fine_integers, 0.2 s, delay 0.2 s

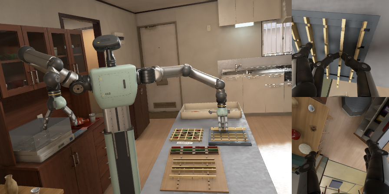R 445 -326 357, 0 0 -100, 0 100 0, 126, tips 0 -75 145, 23 74 147, 0 74 147, -23 74 147. L 188 735 65, 11 -5 -99, -87 48 -11, 0, tips 0 10 144, 23 -78 145, 0 -7 146, -23 -84 143. Base. Camera 1659 -128 687, -96 20 -20, 23 97 -11
44488,-32570,35681,-2,-31396,2,12610,0,-7530,14509,2303,7362,14674,0,7362,14674,-2303,7362,14674,18773,73505,6504,-15571,26477,-1452,0,0,984,14381,2303,-7770,14460,0,-743,14592,-2303,-8403,14309,0,0,0

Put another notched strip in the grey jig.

44469,-32587,35668,12,-31409,-15,12610,0,-7528,14510,2303,7360,14675,0,7360,14675,-2303,7360,14675,18759,73480,6336,-15582,26449,-1354,0,0,-784,13462,2303,-7779,14453,0,2086,12854,-2303,-8881,13977,1,-2,-4
